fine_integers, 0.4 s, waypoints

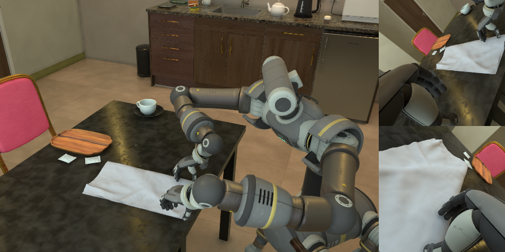R 612 -150 33, 1 0 -100, 71 -71 0, 50, tips 12 8 104, 17 70 106, 3 70 105, -11 71 102, -23 72 92. L 780 170 202, 4 -17 -98, -20 96 -18, 36, tips 13 -15 104, 18 -64 105, 3 -64 105, -11 -64 102, -23 -66 91. Camera 1082 841 865, -39 -79 -48, -90 43 1
61237,-14974,3270,28996,12055,147,4988,1219,773,10447,1727,7014,10580,329,7029,10524,-1081,7079,10193,-2310,7245,9192,78015,16951,20246,-3157,30889,-2724,3630,1262,-1501,10449,1753,-6394,10517,308,-6389,10548,-1066,-6384,10169,-2341,-6575,9147

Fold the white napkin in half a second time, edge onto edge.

62277,-10178,6266,29033,12065,-18,5014,1224,752,10446,1724,7030,10581,332,7042,10527,-1078,7094,10195,-2308,7242,9194,78002,16971,20214,-3160,30892,-2724,3632,1253,-1513,10449,1770,-6424,10591,305,-6407,10553,-1063,-6389,10166,-2289,-6534,9191
